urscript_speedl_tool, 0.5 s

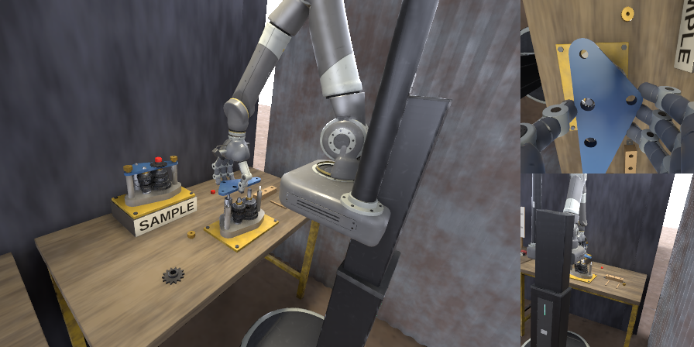R -71 379 823, -3 100 2, -73 -3 69, 72, tips 0 -50 175, 30 47 178, 0 46 178, -30 36 178. Base. Camera 589, 3 37 93, 100 -9 0

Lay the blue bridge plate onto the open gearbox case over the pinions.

speedl(in_tool([-0.040, -0.008, 0.025, 0.00, 0.00, -0.02]), a=5)
rq_move(159)
set_thumb([0.000, 0.000, 0.000])
set_index([0.000, 0.000, 0.000])
set_middle([0.000, 0.000, 0.000])
set_ring([0.000, 0.000, 0.000])
set_base([0.000, 0.000, 0.000])
